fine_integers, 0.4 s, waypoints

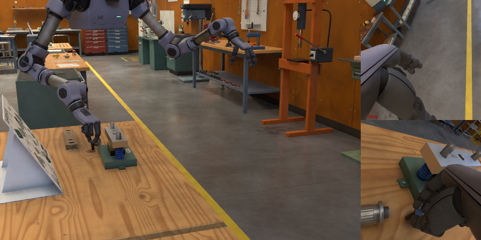R 340 -392 46, 0 0 -100, 100 7 0, 11, tips 15 33 124, 21 58 125, 5 60 125, -11 40 65, -27 38 58. L 593 425 293, 0 0 -100, -100 0 0, 96, tips 15 12 123, 26 -105 124, 5 -106 125, -16 -106 122, -40 -102 103. Base. Camera 1683 -1579 571, -58 78 -25, 80 59 -1
33961,-39165,4639,21466,22911,7,1129,1502,3262,12418,2142,5821,12544,500,5962,12499,-1132,3991,6452,-2707,3762,5841,59252,42486,29264,-22212,22213,2,9600,1504,1199,12308,2592,-10545,12443,500,-10621,12529,-1612,-10634,12168,-3973,-10203,10318,0,0,0

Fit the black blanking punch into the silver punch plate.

33978,-39193,7041,21453,22911,2,0,1556,3900,12258,2141,5415,12348,500,5565,12309,-1134,3989,6056,-2710,3762,5486,59264,42478,29282,-22205,22210,0,9600,1500,1195,12309,2592,-10541,12444,500,-10617,12531,-1612,-10633,12168,-3972,-10201,10319,16,-12,0
